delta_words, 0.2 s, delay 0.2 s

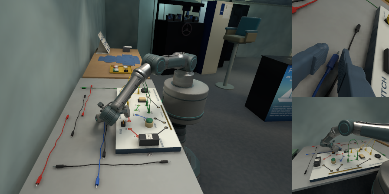R -199 604 943, -24 53 82, 92 -16 37, 23. Base. Camera 629, 3 44 90, 100 -7 0

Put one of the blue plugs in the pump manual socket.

R down 5 close 6 B500500500
